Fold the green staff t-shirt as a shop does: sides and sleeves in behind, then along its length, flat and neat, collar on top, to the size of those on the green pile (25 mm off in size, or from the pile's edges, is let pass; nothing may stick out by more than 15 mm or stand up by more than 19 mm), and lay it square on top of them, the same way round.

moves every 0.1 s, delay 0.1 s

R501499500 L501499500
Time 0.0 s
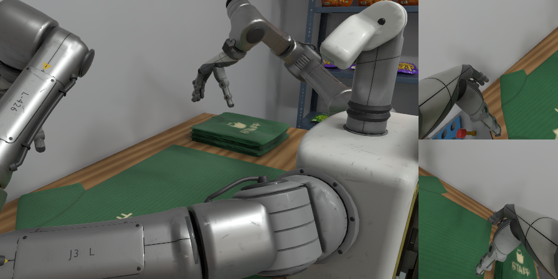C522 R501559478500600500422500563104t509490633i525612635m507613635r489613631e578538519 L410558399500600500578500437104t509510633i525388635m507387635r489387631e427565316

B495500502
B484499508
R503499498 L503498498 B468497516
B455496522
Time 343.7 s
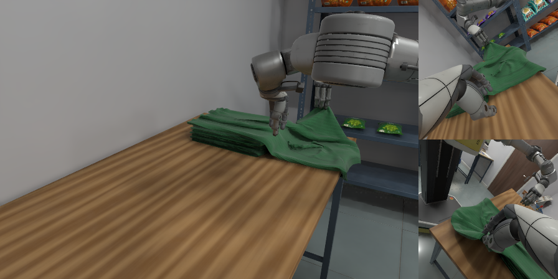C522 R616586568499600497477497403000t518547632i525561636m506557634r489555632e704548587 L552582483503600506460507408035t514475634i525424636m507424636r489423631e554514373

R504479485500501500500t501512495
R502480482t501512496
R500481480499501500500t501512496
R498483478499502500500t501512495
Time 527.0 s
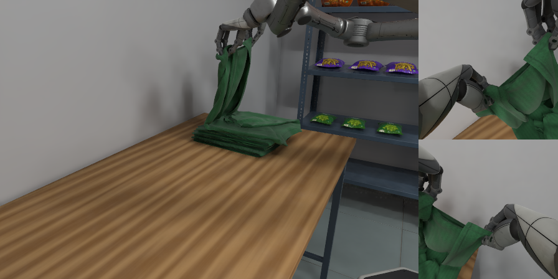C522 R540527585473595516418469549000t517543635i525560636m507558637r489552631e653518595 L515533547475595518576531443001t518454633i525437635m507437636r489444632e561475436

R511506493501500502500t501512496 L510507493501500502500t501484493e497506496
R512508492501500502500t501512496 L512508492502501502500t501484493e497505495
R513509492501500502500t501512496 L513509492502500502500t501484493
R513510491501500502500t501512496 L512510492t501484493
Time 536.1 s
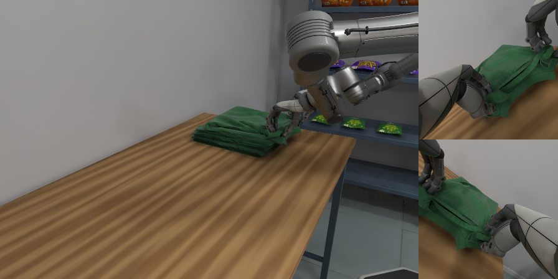C522 R589598561481597511416477550023t515531634i525571635m507571635r489571631e691562596 L562598521483597515574523436026t515470634i525428635m507428635r489428631e554514426

R504498497494500489500t499493500i500507500m500507500r500507500 L505499495492500490500t499506500r500494500e499481506
R506498497494500489500i500506500 L507498494492500490500t500501500i499500500m500499500r500500499
R508499496494500489500i500504500 L510498491491500490500t500501500i500499500m500499500r500499500
R509499495494500490500i500501500 L512498490491500491500r500499500
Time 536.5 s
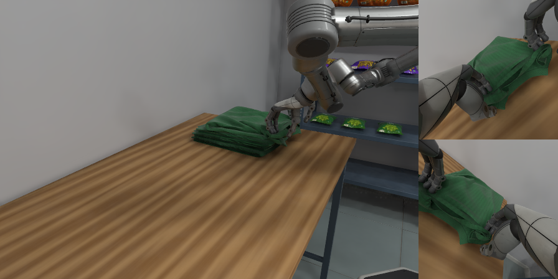C522 R591598560495600502414495551036t514525634i525578635m507577635r489577631e687559598 L565598519497600504576505435037t514476634i525423635m507422635r489422631e554507428

R507497496496500493500t500499500m500501500r500501500 L510498491494500493500m500499500
R506496497t500499500 L506496493497500497500t500501500i500499500m500499500r500499500
R504491498501500501500t500498500i500501500m500502500r500502500e499494502 L503491495501500501500t500502500i500499500m500499500r500499500
R503486499502500504500i500501500r500501500 L501486496503500504500r500499500
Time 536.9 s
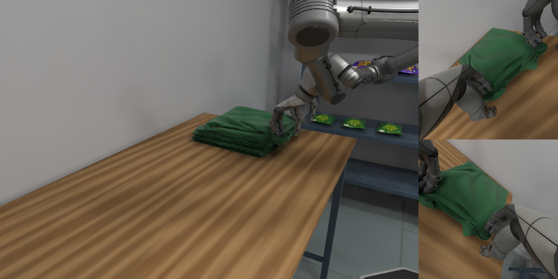C522 R594597558505600497414506551039t514524634i525580636m507578635r489579631e686557598 L569597515506600495575492435039t514477634i525422635m507422635r489421631e554502428

R502483499503500504500t500497500m500502500r500502500 L501483496504500505500t500502500i500498500m500498500r500498500
R502483499502500503500t500499500i500499500r500501500 L501483497503500504500i500499500m500499500
R500483500t500498500i500501500m500502500r500502500 L499484498t500502500i500498500m500498500r500498500e501489498
R499485501t500499500m500501500r500501500 L499485500t500501500e501485500
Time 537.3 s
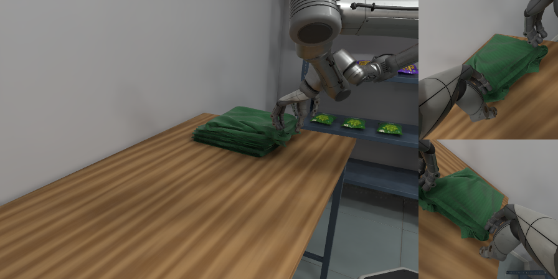C522 R595591558500600500414501551043t514521634i525580636m507580635r489581631e686555600 L569591514501600500576499435042t514479634i525420636m507420635r489419631e554500425

R498486502t500498500i500502500m500502500r500502500 L498485501t500502500i500498500m500498500r500498500
R498486502t500499500m500501500r500501500 L497485501t500501500i500499500r500499500
R497484502t500498500i500502500m500502500r500502500 L496484502t500502500i500498500m500498500r500498500
R496485502t500499500i500501500m499500500r500501500 L495485502i500499500m500499500r500499500
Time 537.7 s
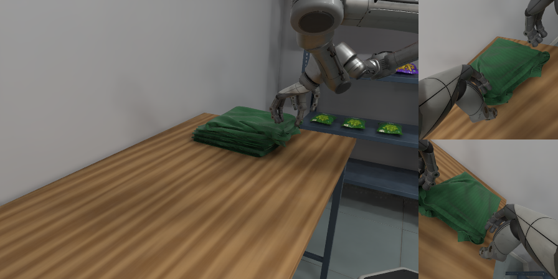C522 R594586559500600500414500551046t514520634i525582636m507582635r489582631e685552601 L568585514500600500576500435046t514480634i525418636m507418635r489417631e555494424

R496487503t500498500i500501500m500501500r500502500 L495487502i500499500m500499500r500499500
R496489503m500501500r500501500 L495489502t500501500
R497490502 L496491502
R498493501 L497493501
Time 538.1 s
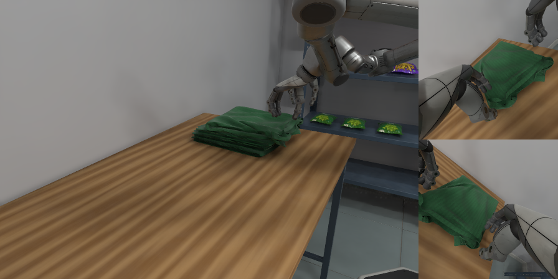C522 R592580561500600500414500551049t513518634i525583636m507583636r489584631e683549601 L565580516500600500576500435048t513481634i525417636m507417635r489416631e555490424

R499496500
L500498500
hold
hold
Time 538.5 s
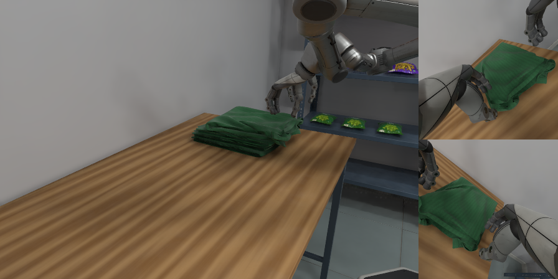C522 R591578561500600500414500551049t513518634i525583636m507584636r489584631e682548602 L564578516500600500576500435049t513482634i525417636m507416635r489416631e555489423

R501499499501500501500t500499500i500501500m500501500r500501500 L501499499501500501500t500501500i500499500m500499500r500499500
R501500498501500502500 L501500499502500502500i500498500r500498500
R501501497501500502500t499496500i500505500m500504500r500505500 L502501499502500502500t499505500i500495500m500495500r500495500
R501501496502500503500t500499500i500501500m500501500r500501500 L502501498502499502500t500501500i500499500m500499500r500499500
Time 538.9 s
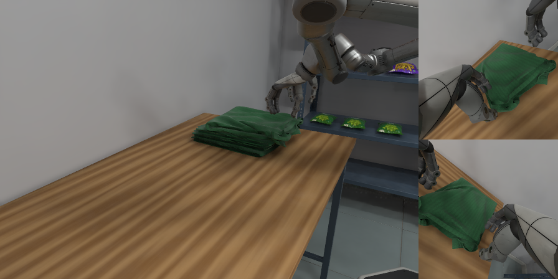C522 R591579561499600501414499551051t513517634i525584636m507585636r489585631e682548602 L564579516499600501576502435051t513483634i525415636m507416635r489415631e555490423

R500502496503500504500t499496500i500504500m500503500r500503500 L502502498503499503500t499504500i500497500m500496500r500497500
R500503496503500505500t500499500i500501500m500501500r500501500 L502503498503499504500t500501500i500499500m500499500r500499500
R500504496502500504500t499496500i500504500m500504500r500504500 L502504499503499504500t499505500i500495500m500495500r500495500e498509500
R501504496502500504500t500499500i500501500m500501500r500501500e502504499 L501504499503500504500t500501500i500499500m500499500r500499500e499509501
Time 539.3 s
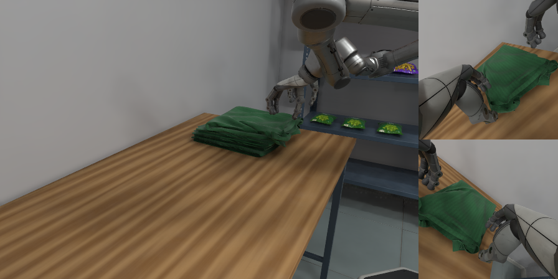C522 R590580559493600504414492551057t513514634i525588636m507588636r489588631e683551601 L564580516494600505576508436058t513486634i525412636m507412635r489412631e555493422

R501505496503500505500t499496500i500504500m500504500r500504500e502504498 L501506499504500504500t499504500i500496500m500496500r500496500e499511501
R501505496503500505500t500499500i500501500m500501500r500501500 L502506498504499504500t500501500i500499500m500499500r500499500e499513501
R501506497502500504500t499496500i500504500m500504500r500504500 L502506498503499504500t499504500i500495500m500496500r500495500
R501507497502500504500t500498500i500501500m500502500r500501500 L502507499503499504500t500501500i500499500m500499500r500499500
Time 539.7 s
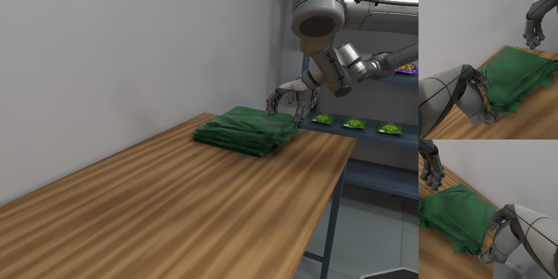C522 R590582558487599508415485551063t512511634i525591636m507591636r489591631e684553600 L565582516488599510576515437064t512489634i525409636m507408635r488408631e554497422

R500507497503500504500t499495500i500504500m500505500r500505500 L502507500503500504500t499504500i500496500m500496500r500496500
R500508498503500504500t500498500i500502500m500502500r500502500 L501508499503500504500t500502500i500499500m500498500r500499500
R500508498502500504500t499495500i500505500m500505500r500505500 L501508499503500504500t499505500i500495500m500495500r500495500
R501508498502500505500t500498500i500503500m500502500r500502500 L501508498503499504500t500502500i500498500m500498500r500498500
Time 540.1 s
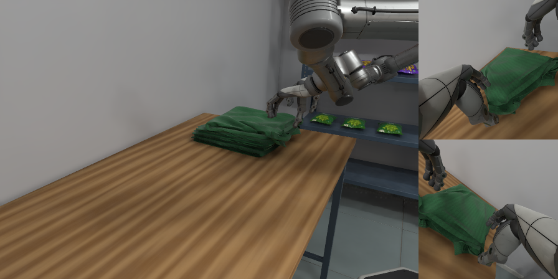C522 R590586558481598511416478550071t511507634i525594636m507595636r489595631e685556598 L564585516483597514575522438071t511493634i525405636m507405635r488405631e554503423

R501508498503500504500t499495500i500505500m500505500r500505500 L502508499503499503500t499505500i500496500m500496500r500496500
R502509498503500504500m500503500r500503500 L502509499503500503500t500502500i500498500m500498500
R501508498502500504500t499494500i500505500m500506500r500506500 L501509499503500504500t499505500i500495500m500495500r500495500
R501509498502500504500t499493500i500507500m500507500r500508500 L501509499503500504500t499507500i500493500m499493500r500493500
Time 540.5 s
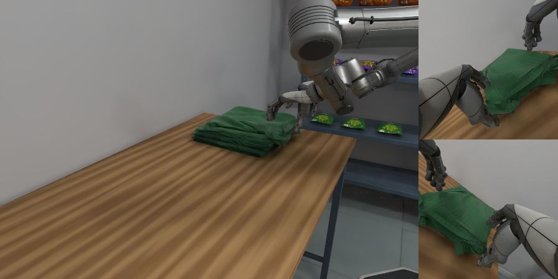C522 R590589557475596515418471549082t511502634i525600636m507600636r489600631e688560597 L565589516478596518574528440080t511497634i525401636m507401635r488400631e554509423

R501511499502500504500t499494500i500507500m500507500 L501510499503500504500t499508500i500492500m499492500r500492500e501514503
R501512500502500504500t500498500i500503500m500503500r500502500 L501512499503500503500t500502500i500498500m500498500r500498500e501513503
R501513500502500504500t500498500i500501500m500502500r500501500 L500513500503500503500t500502500i500498500m500498500r500498500e501514502
R500513500502500504500r500501500 L500514500503500503500e502516503
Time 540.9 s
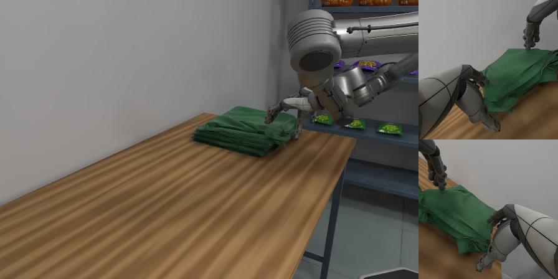C522 R589594557470594518419465548095t510496634i525607636m507607636r489607631e690564595 L564594516473594522573535441093t510504634i525394636m506394636r488393631e554515424

R499514500502500504500 L500514500503500503500m500498500
R499515500502500504500e504506496 L500514500503500504500
R499515500503500505500 L500515500503500504500
R499514501504500506500i500499500m499499500r500499500 L498515501504500505500i500501500m500501500r500501500
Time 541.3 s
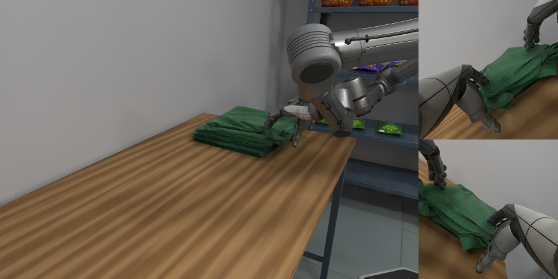C522 R588600558465591521422459547098t509494634i525608636m507608636r489608631e693567593 L564600516468591525571541443097t509506634i525392636m506392636r488392632e555521424

R499515501505500508500t500501500i499500500m499501500r500498500 L498515501506500507500t500499500m500501500r500503500
R498514501505500509500t500504501i499498501m500499500r500495500 L498514501507500509500t500492501i499504501m500502500r500505500
R498509501504500508500t500499500i500499500r500499500 L498509501506500507500t500499500i500502500m500502500r500502500e504516504
R498504501503500505500t500501499i500497499m500496499r500497500 L498504502504500505500t500498500i500503500m500504500r500502500
